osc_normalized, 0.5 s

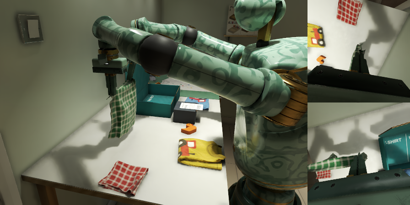R 621 -76 1036, 28 -1 -96, 1 -100 2, 2. L 615 116 1028, -1 0 -100, 100 0 -1, 2. Base. Camera 284 767 1266, 24 -90 -37, -97 -26 0

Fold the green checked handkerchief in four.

[0.000, 0.000, 0.000, 0.000, 0.000, 0.000, 1.00, 0.000, 0.000, 0.000, 0.000, 0.000, 0.000, 1.00, 0.000, 0.000, 0.000]
